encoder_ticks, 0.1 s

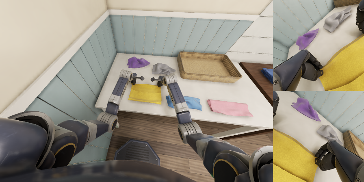R joints 7 34 -27 68 6 -61 17, 627 -117 30, 1 4 -100, 100 4 2, 1, tips 16 42 122, 21 58 125, 4 58 124, -12 55 122, -27 57 109. L joints -10 33 0 67 -1 -61 6, 631 103 31, 2 -4 -100, -100 9 -2, 2, tips 15 -32 125, 20 -49 125, 4 -48 126, -12 -47 122, -28 -49 109. Torso joints 611. Base. Head 8 55. Camera 106 10 662, 57 8 -82, 14 -99 0
2131,2432,1745,2822,2116,1350,2244,1,16,42,122,21,58,125,4,58,124,-12,55,122,-27,57,109,1938,2420,2045,2805,2031,1357,2116,2,15,-32,125,20,-49,125,4,-48,126,-12,-47,122,-28,-49,109,611,0,0,2048,2138,2673

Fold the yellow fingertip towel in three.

2137,2416,1743,2865,2102,1339,2247,0,16,48,120,20,52,123,4,56,123,-12,55,122,-27,57,109,1937,2403,2045,2849,2031,1348,2117,0,17,-50,119,20,-39,121,4,-42,123,-12,-48,122,-28,-49,109,611,0,0,2048,2138,2672
